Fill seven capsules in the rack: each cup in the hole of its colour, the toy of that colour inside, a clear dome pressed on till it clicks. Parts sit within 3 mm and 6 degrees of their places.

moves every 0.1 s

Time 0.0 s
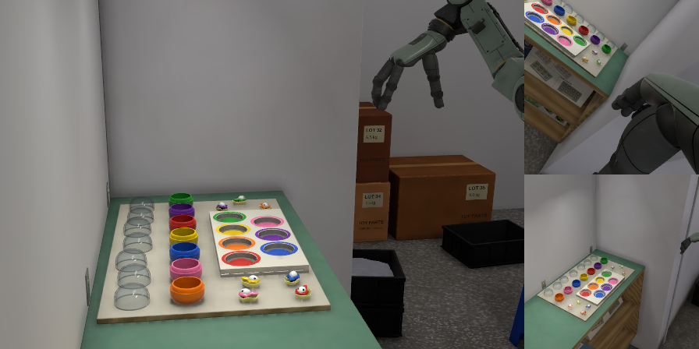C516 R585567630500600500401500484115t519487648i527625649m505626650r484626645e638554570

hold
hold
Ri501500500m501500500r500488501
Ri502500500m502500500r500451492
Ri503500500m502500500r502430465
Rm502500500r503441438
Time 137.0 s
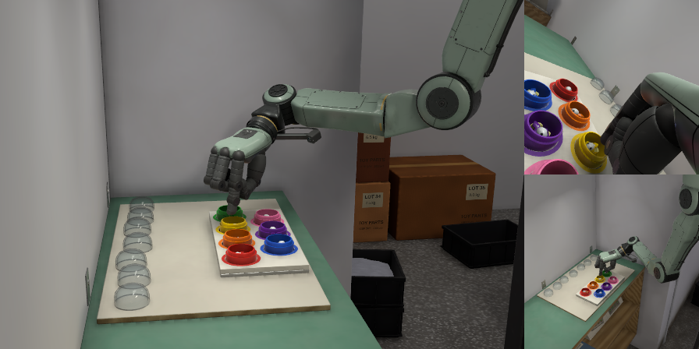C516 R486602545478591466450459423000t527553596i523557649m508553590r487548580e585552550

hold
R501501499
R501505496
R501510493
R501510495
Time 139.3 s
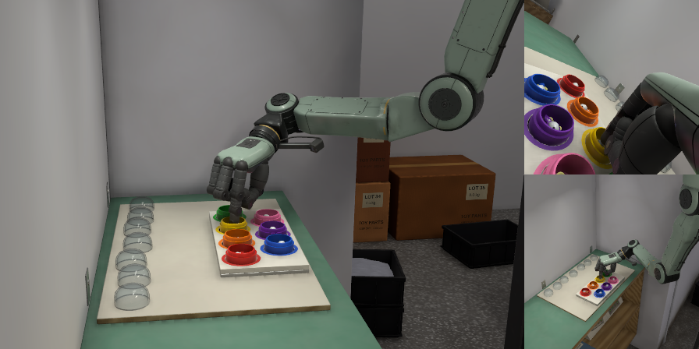C516 R488607544478591466450459423000t527553596i523558649m508553590r487548580e586552550

hold
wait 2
Ri500499500
R500500499
R499500499
hold
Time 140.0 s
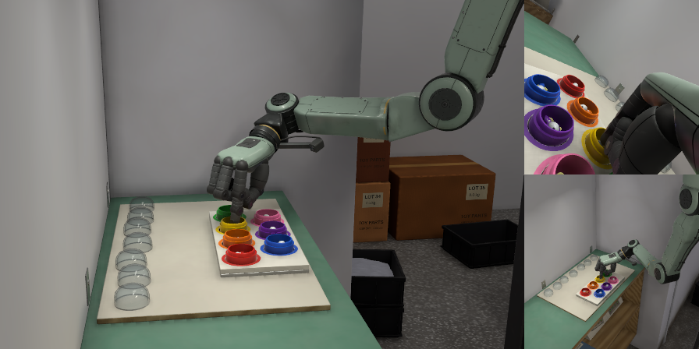C516 R488606543478591466450459423000t527553596i523557649m508553590r487548580e586552550

R499500499
Ri499500500
hold
Ri499501500
hold
R500499500
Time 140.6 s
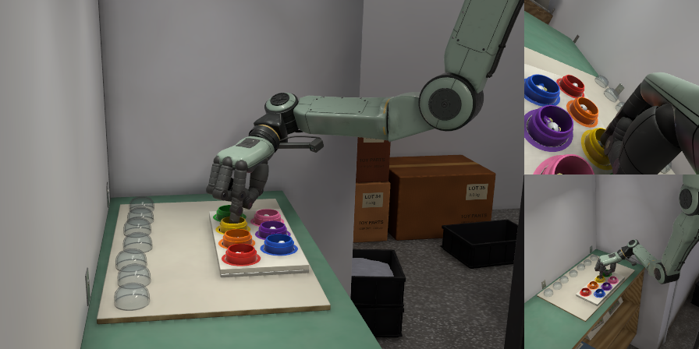C516 R488606543478591466450459423000t527553596i523557649m508553590r487548580e586552550

R500497500
R500493500i499502501
R499489500i500501501
R497490502
R495493503
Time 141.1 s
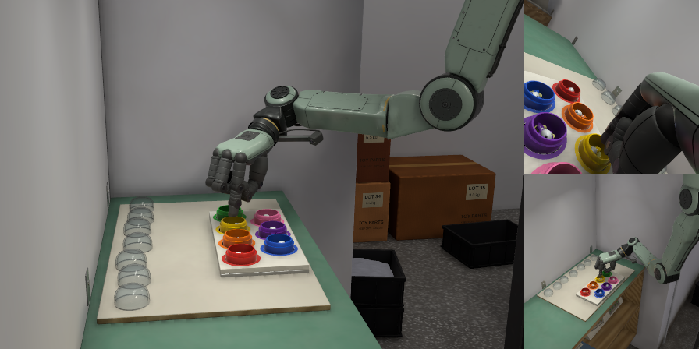C516 R487602544478591466450460423000t527553596i523558649m508553590r487548580e586552550

R496496502
R499499501
hold
hold
R504503500
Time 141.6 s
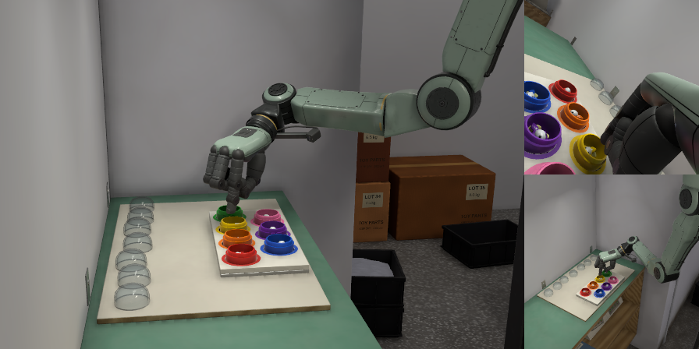C516 R486601544478591466450459423000t527553596i523558649m508553590r487548580e585552550

R507507500
R507509500
R504509500
R502507500
R500505500
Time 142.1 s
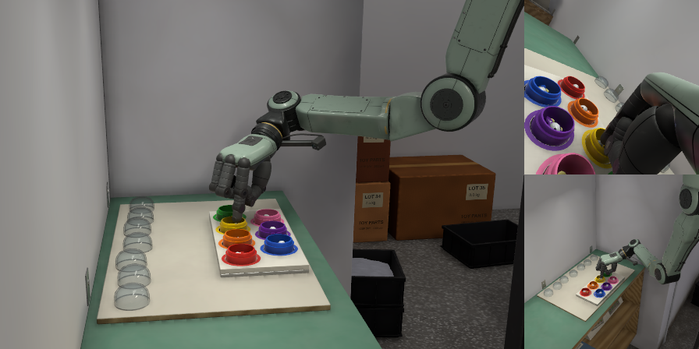C516 R489606544478591466450459423000t527553596i523558649m508553590r487548580e587553550

R500503500
hold
R499501499
hold
R498500499
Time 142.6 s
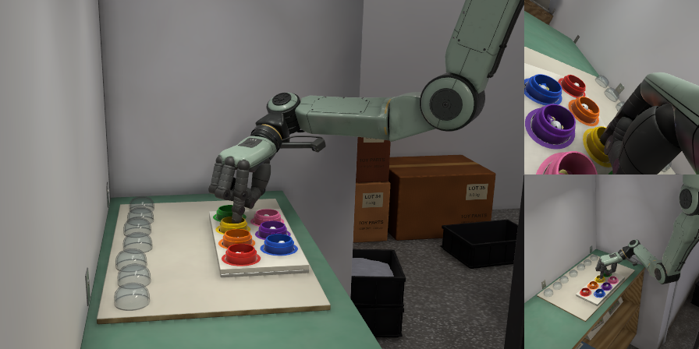C516 R489606544478591466450459423000t527553596i523557649m508553590r487548580e587552550

R498500499
R499500499
R500498499
R500492499i499501500
R500488500
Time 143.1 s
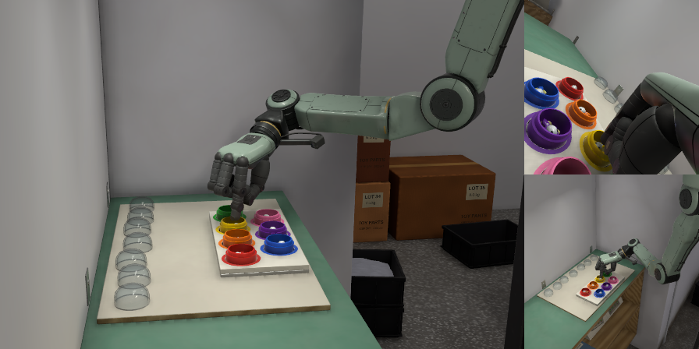C516 R488605544478591466450460423000t527553596i523557649m508553590r487548580e587553549

R497490502
R495494504i500501500
R496497503
hold
hold
hold
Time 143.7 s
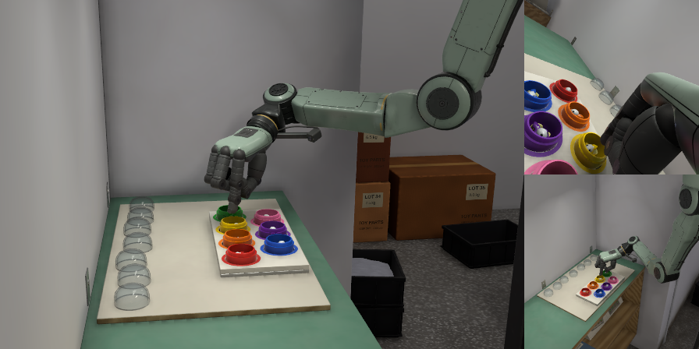C516 R487602545478591466450459423000t527553596i523557649m508553590r487548580e586552550

R500494500
R500490500
R500493500
R500497500
hold
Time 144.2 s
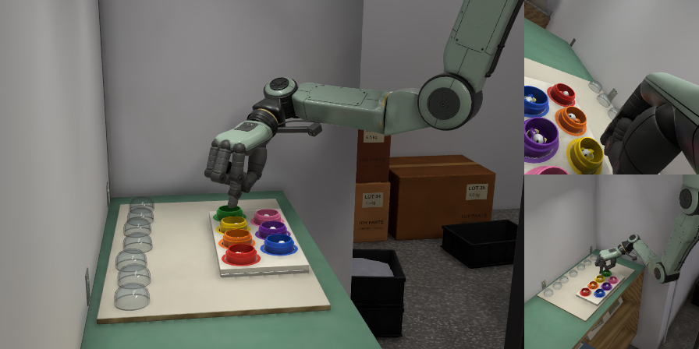C516 R487599545478591466450460423000t527553596i523557649m508553590r487548580e586552550

R500500500
Ri499503501
Rt500501509i499512504m500500505
Rt498491534i498532506m499506526
Rt494463550i504552503m498533551
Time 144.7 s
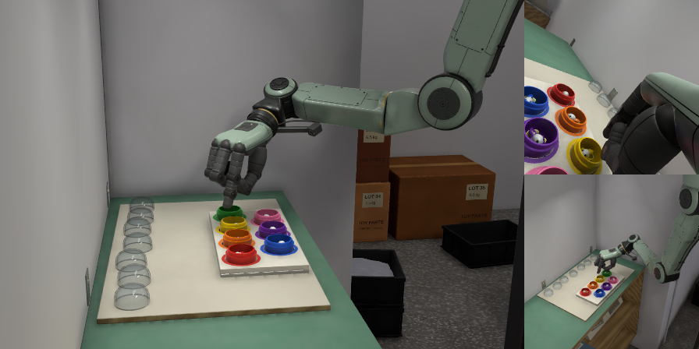C516 R487599545478591466450459423000t526550619i522579654m507554608r487548580e586552550

Rt493442540i507552498m500563551
Rt495445517i506531496m500559530
Rt498469501i505517496m503541508
Rt500487498m502518500
Rt500495499m501508500
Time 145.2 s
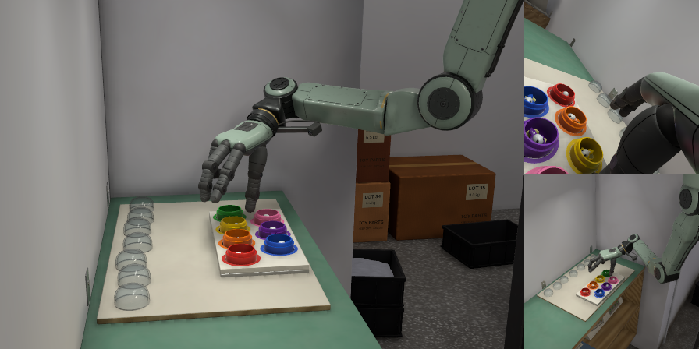C516 R487599545478591466450459423115t520488648i530625649m508624650r487548580e586552550

hold
R499499500t500506501i500498501m500498500
R495495502t500510501i500495501m500494500
R489491505500501499500t500511501i500492501m500491500
R479491509502505497500t500510500i500491500m500489500
R470493512504510495500t500510500i500490500m500489500
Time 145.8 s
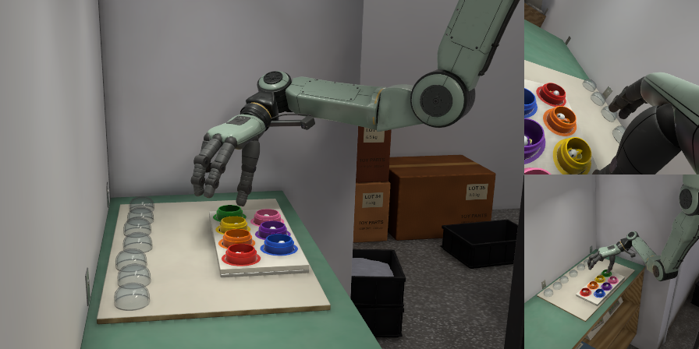C516 R482596547479592468447462425097t520500649i530616651m508616650r487548580e582551552

R467495512505512494500t499511500i500490500m500489500
R468497512506513493500t499511500i500490500m500489500
R468499512507514493500t500511500i500490500m500489500
R468499511507514493500t500503500i500491500m500490500
R468499512507514493500t500502500i500497500m500495500
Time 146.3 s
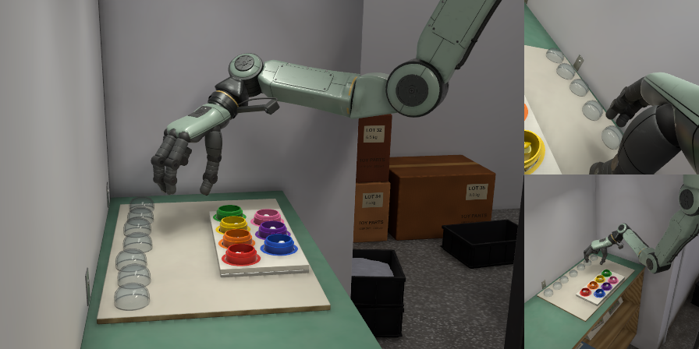C516 R464595554486598483425478437065t519515649i530600650m508599650r487548580e570546554

R468499512507514493500t500502500i500496500m500497500
R468500512506514493500t500501500i500500499
R468502512506514493500t501509499i500495499m500494499r500501497
R468506512506513494500t500501500i500498500m500499500r500500499
R470510512506511495500t500506499i500496500m500497499
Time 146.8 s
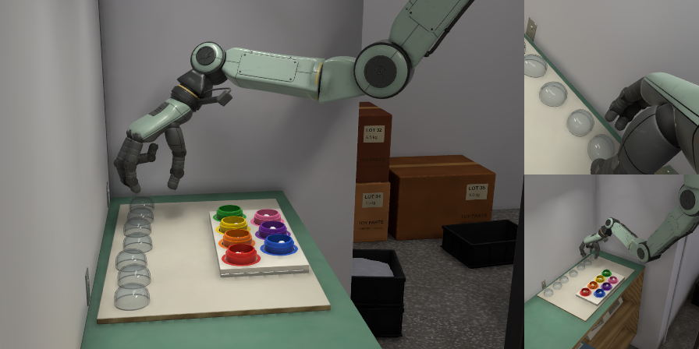C516 R446596562498600496410496457055t520520648i530595650m508593649r487549578e555538555

R479515508504507497500t500497500i501500500m500502500
R489516504r500500501
R497511502i500501500
hold
Rm500503501
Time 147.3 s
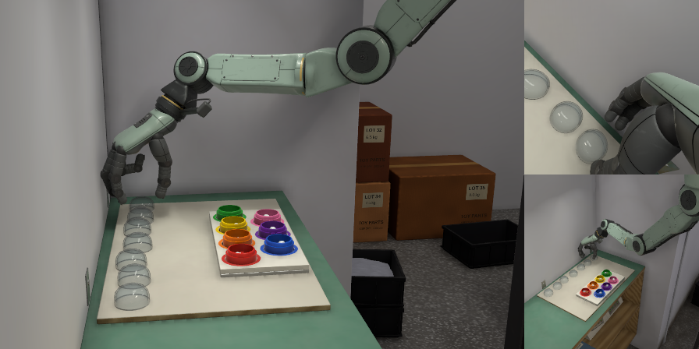C516 R440602564500600499407500463058t520517648i531595650m508594649r487548580e548533556

Rm500503501
R499502499
R499511497
R499520494m499503500
R498522495501500499500
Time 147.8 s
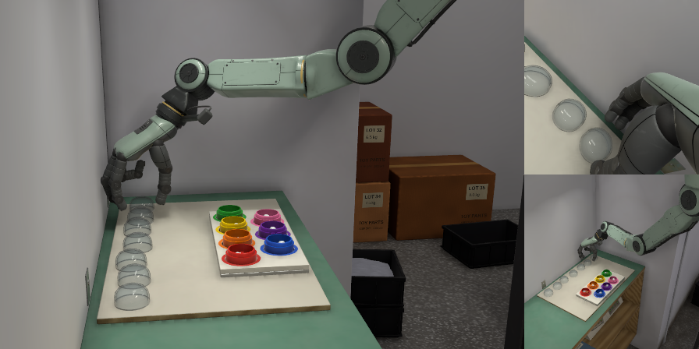C516 R440606563499600499407499463058t520517648i531595650m508595650r487548580e548533556

R498518498
R498511499
Rm500504499
hold
hold
